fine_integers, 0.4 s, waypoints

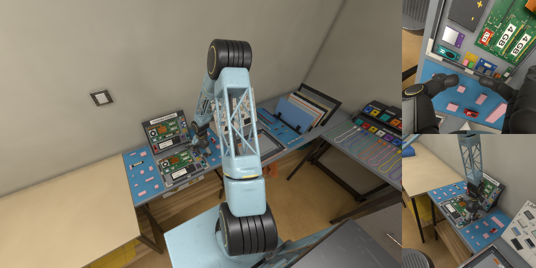R 607 -127 41, 0 -2 -100, 90 43 -1, 40, tips 0 -32 158, 30 125 157, 0 31 160, -30 125 157. Base. Camera 12 168 935, 62 -30 -72, -44 -90 0
60666,-12730,4071,16722,26484,-355,3969,0,-3244,15779,3035,12453,15719,0,3055,16001,-3034,12466,15708,0,0,0

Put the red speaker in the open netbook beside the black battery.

62339,-15250,4075,9531,29747,-777,4005,0,-3277,15799,3034,12453,15739,0,3095,16017,-3034,12463,15724,1,-1,-1
